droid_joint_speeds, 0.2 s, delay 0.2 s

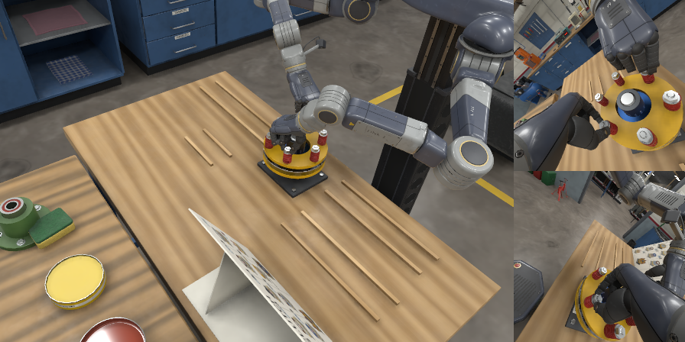R joints 48 88 -92 111 105 -56 -30, 374 -55 158, -1 0 -100, 4 100 0, 2, tips 9 34 123, 16 58 125, 6 45 62, -10 43 56, -22 42 51. L joints 33 76 -77 86 91 -67 -28, 506 34 158, 1 0 -100, -25 97 0, 2, tips 21 -36 124, 16 -60 125, 7 -45 63, -10 -42 57, -22 -42 51. Torso joints 620. Base. Camera 1051 695 896, -40 -59 -70, -85 53 4

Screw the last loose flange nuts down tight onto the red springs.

[0.05, 0.13, -0.07, 0.19, -0.37, 0.20, 0.74, 1.00, 0.000, 0.000, 0.000, 0.000, 0.000, 0.000, 0.000, 0.000, 0.000, 0.000, 0.000, 0.000, 0.000, 0.000, 0.000, -0.13, 0.00, 0.09, -0.24, 0.21, -0.25, -0.54, 1.00, -0.007, 0.003, -0.002, 0.005, 0.005, -0.005, 0.000, 0.000, 0.000, 0.000, 0.000, 0.000, 0.000, 0.000, 0.000, -0.004, 0.000, 0.000, 0.00]
